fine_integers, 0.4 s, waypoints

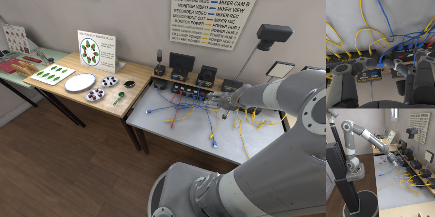R 579 -53 130, 56 4 -83, 16 97 16, 13, tips 0 -20 157, 30 96 176, 0 16 159, -30 94 176. Base. Head 16 52. Camera 12 178 701, 59 17 -79, 28 -96 0
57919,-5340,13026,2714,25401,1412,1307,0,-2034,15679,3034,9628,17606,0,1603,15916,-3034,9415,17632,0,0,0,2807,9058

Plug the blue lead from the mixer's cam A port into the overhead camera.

67505,-10012,12075,1022,26151,504,0,0,-52,14544,3034,9621,17611,0,-1471,13852,-3034,9403,17636,-1,0,0,2823,9059
